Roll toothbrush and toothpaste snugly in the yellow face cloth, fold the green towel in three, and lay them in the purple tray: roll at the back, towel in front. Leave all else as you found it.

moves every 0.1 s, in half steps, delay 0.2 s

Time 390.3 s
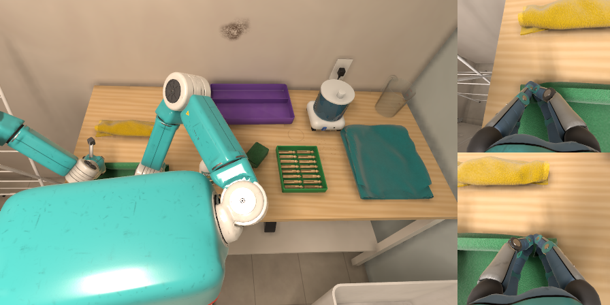C557 R446737387491575565571551451001t500495624i505500627m500509623r492500619e480635378 L394736386482574565571464560001t500502624i505500628m500488622r493500623e353645359

R507502492t500528477i460500460m500464469r525500479 L493502490t500471476i453500459m500533473r534500469
R506506485t500515487i473500476m500476482r514500489 L495506484t500484487i467500476m500522484r522500482
R507508472t500491497i501500493m500505497r490500501 L497508472t500507497i491500491m500496498r493500498
R505510464t500471500i530500497m500526501r472500504e477514490 L498510464t500532500i518500496m500476501r471500500
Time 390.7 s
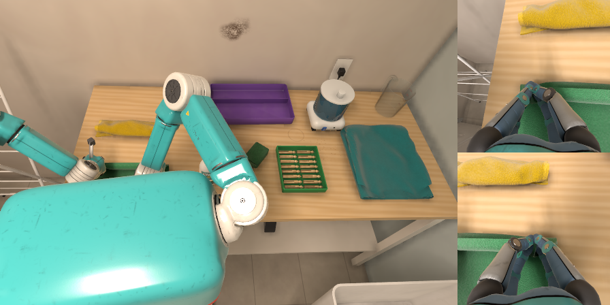C557 R446737387491575565571551451001t500495624i505500626m500509623r492500619e480636378 L394736385482574565571464560001t500502625i505500628m500488622r493500623e353645359

R504510462t500470501i536500498m500530501r469500505 L498510461t500534500i535500495m500473501r467500501
R500508464496500498500t500474501m500526502 L499508463497500500500t500527500i536500497m500477501r472500501
R503506468493500498500t500489500i515500500m500512500r490500501 L498506468493500498500i523500499m500489500r488500500
R505504474492500499500m500503500 L499504473490500497500i509500500m500497500r497500500
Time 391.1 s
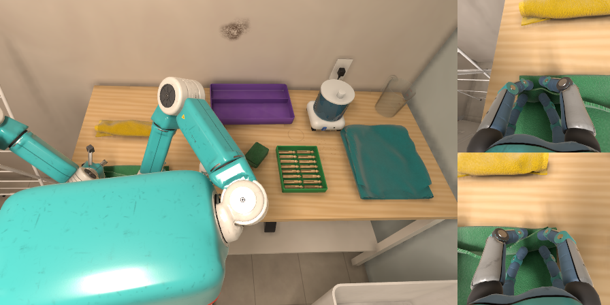C557 R446739381492575565571550451031t500478623i517500623m500522622r476500622e476638377 L394738380481574565571465561031t500521624i510500624m500476622r479500622e353649359

R503502475490502497500 L499504476490500497500
R505502476490502497500 L499502476489502496500
R503502475489500499500r501500500 L496500475488502494500e489488496
R505500476486500498500 L496500475485500494500e488488494
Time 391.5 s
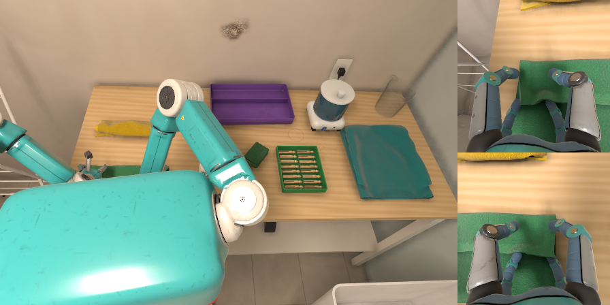C557 R447740375493579561571547448065t500461623i539500623m500539623r461500623e476640377 L394739373483577561571467562065t500539623i539500623m500461623r461500623e351650358

R506494478483500498500e508496501 L497496477484500495500e481482492
R504488482480500497500e518478507 L495488481481502492500e476472488
R506474488476500495500e531462511 L496474488477502490500
R505460494471500495500e541448511 L497460492471500489500
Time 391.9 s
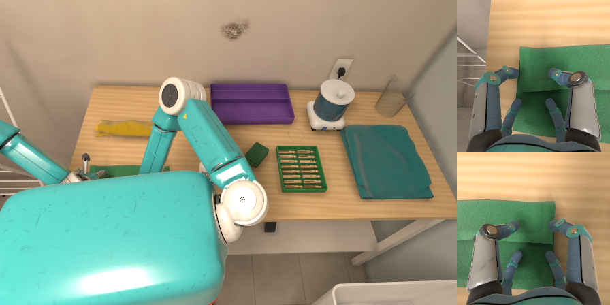C557 R448741369495585552572540443064t500461623i539500623m500539623r461500623e478639378 L393740367487585552570471565065t500539623i539500623m500461623r461500623e348647357

R505454494466500496500 L497454492467500487500
R504456489465500497500 L494454489466502488500
R505468476463502498500 L494466479466502491500
R509482463463502498500 L492482466464500495500
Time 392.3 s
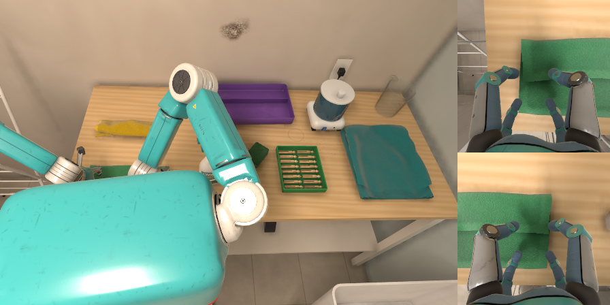C557 R449735367498593537573527437064t500461623i539500623m500539623r461500623e486629380 L392735365493593536569478569065t500539623i539500623m500461623r461500623e342634352

R513492457463500498500 L490494457460500498500
R513496455463500498500 L490496454462500499500
R514498452463502498500 L489498453463500498500e503492498
R512498453464502500500 L490498454464500500500
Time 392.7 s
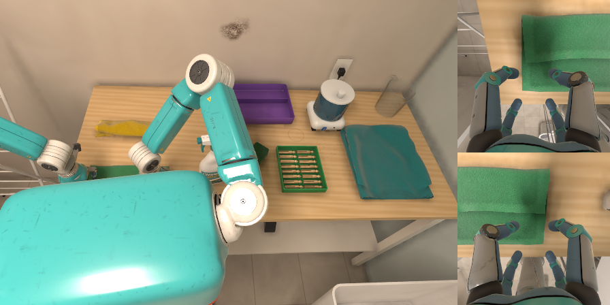C557 R451730360500600506573505432064t500461623i539500623m500539623r461500623e496626383 L390729358500600507568495573065t500539623i539500623m500461623r461500623e340624348

R510498464473500501500e526522511 L493496465472502499500
R507498477483500501500e518514507 L496498475482502499500
R503498485490500500500e507508502 L496498485490500500500
hold
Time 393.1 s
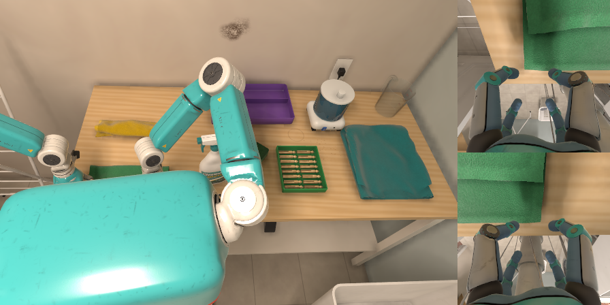C557 R454730350500598482572487432064t500461623i539500623m500539623r461500623e503631385 L389729349500598482569513571065t500539623i539500623m500461623r461500623e340624348

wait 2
R500498500
hold
R502500499
hold
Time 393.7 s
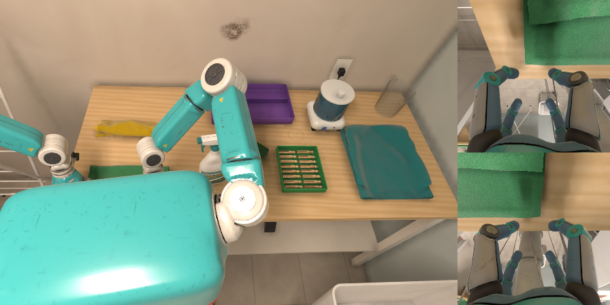C557 R454730348500597477572484433064t500461623i539500623m500539623r461500623e504631386 L388729347500597478569516571065t500539623i539500623m500461623r461500623e339624348

hold
R500498500
hold
L502500499
R495504496499500498500 L506506498
R486514495 L512514496497500500500
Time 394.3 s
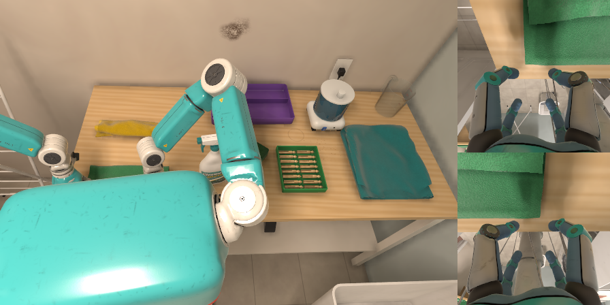C557 R454730349500597477572484433064t500461623i539500623m500539623r461500623e504632386 L388729347500597478569516571065t500539623i539500623m500461623r461500623e339624348

R478530494497500500500 L518528494
R471540492496500501500 L521540494497500500500
R474542492 L519542495497500500500
R482538496497500500500 L515538496497500500500
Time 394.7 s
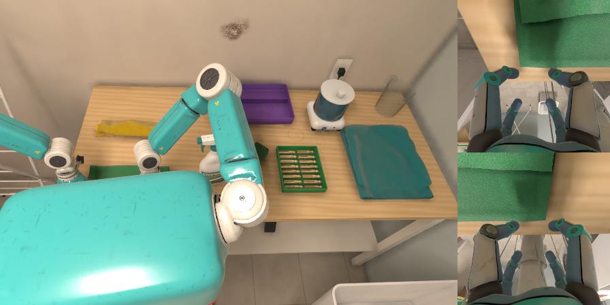C557 R451734348501597476572483433064t500461623i539500623m500539623r461500623e501636386 L391733346501597476569517571065t500539623i539500623m500461623r461500623e342628350

R490532497 L508532497
R499526498 L502526499
R500518497 L500518497
R499510498 L499510498
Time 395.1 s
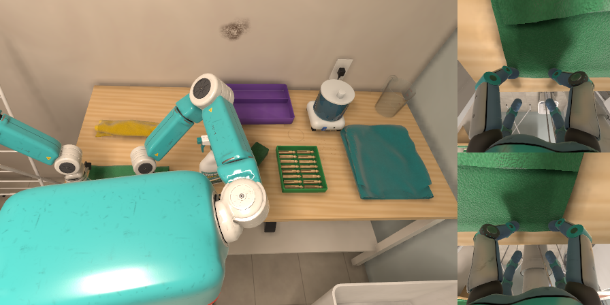C557 R447744347501596474572481433064t500461623i539500623m500539623r461500623e496644386 L394743346501597474569518570065t500539623i539500623m500461623r461500623e346636354

R500510497
L499504498
hold
Ri501500501
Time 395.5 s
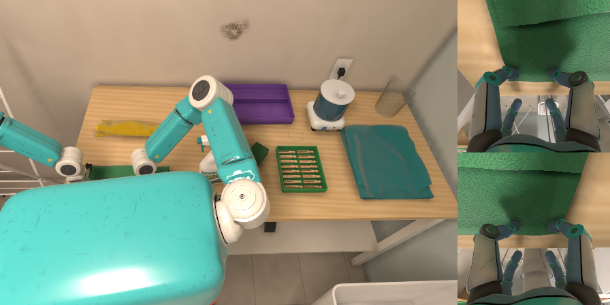C557 R447745347501597475572482433063t500462623i538500623m500539623r461500623e495646386 L394744346501597475569518570064t500539623i539500623m500461623r461500623e346638355

Rt500503501i497500501m500496500r505500500 Lt500496500i496500501m500504500r504500500
R502506499t500504501i496500501m500495500 L499504498t500495500r505500500
Rt500504500i496500501m500495500r506500500 L500504500i496500500m500505500r505500500
R502504499t500505500i496500501m500495500r506500500 L502504499t500496500i496500500m500505500r505500500
R502504499t500505500i496500501m500495500r506500500 L500504500t500496500i496500500r505500500
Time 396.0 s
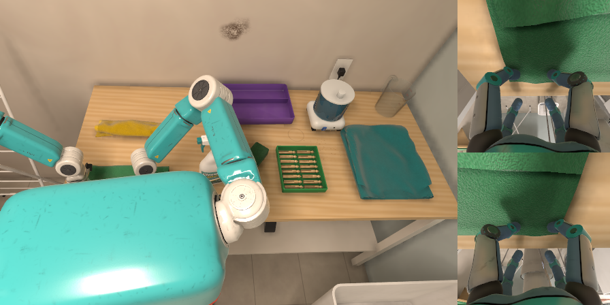C557 R447745347500597475572483433059t500464623i536500623m500536623r464500624e495645386 L394744346501597475569517570059t500536623i536500623m500463623r464500623e346638355

R500504500t500505500i496500500m500495500r506500499 L500504500t500496500i496500501m500504500r505500500
R500504500t500505500i495500500m500495500r506500500 L500504500t500496500i497500501m500504500r505500500
R500504500t500505500i495500500m500495500r506500500 L500504500t500496500i497500501m500504500r505500500
R500504500t500505500m500495500r505500500 L501506502t500496500i496500500m500504500r505500500
